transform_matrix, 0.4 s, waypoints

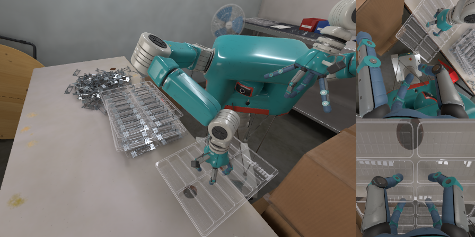R 489 -173 24, 0 1 -100, -100 4 0, 67, tips 0 -42 123, 41 0 123, 0 39 123, -39 0 123. L 360 21 280, 11 -24 -96, 62 -74 26, 17, tips 0 16 123, 96 0 109, 0 -15 123, -95 0 110. Camera 832 -255 526, -77 -10 -63, -15 99 3
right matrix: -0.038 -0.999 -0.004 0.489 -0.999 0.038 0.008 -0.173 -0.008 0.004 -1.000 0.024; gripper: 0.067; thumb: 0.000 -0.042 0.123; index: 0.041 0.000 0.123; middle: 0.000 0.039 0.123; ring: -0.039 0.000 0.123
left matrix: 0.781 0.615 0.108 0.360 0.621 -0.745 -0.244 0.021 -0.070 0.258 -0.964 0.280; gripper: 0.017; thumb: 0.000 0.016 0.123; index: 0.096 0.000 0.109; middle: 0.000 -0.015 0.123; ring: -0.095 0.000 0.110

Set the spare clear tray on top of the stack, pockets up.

right matrix: -0.034 -0.999 -0.004 0.481 -0.999 0.034 0.008 -0.184 -0.008 0.004 -1.000 0.082; gripper: 0.052; thumb: 0.000 -0.033 0.122; index: 0.027 0.000 0.120; middle: 0.000 0.025 0.120; ring: -0.025 0.000 0.120
left matrix: 0.781 0.615 0.109 0.360 0.621 -0.745 -0.244 0.021 -0.070 0.258 -0.964 0.280; middle: 0.000 -0.016 0.123; ring: -0.096 0.000 0.108
